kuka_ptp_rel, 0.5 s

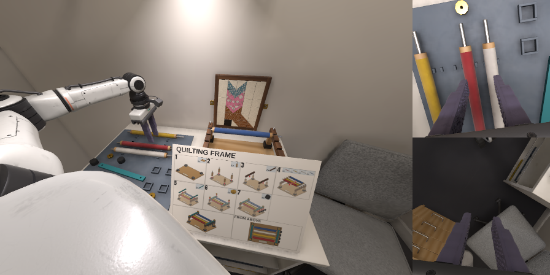R joints 132 78 -99 118 -66 114 -97, 320 -360 324, 0 0 -100, 61 79 1, 34. L joints 114 93 -115 91 88 -87 120, 362 583 126, 4 2 -100, -86 -52 -4, 41. Torso joints 394. Base. Head 40 40. Camera 135 55 553, 58 49 -64, 64 -76 0

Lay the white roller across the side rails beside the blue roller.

L: PTP_REL {A1 2.28, A2 7.22, A3 -4.72, A4 -6.71, A5 -1.99, A6 1.78, A7 -12.78}
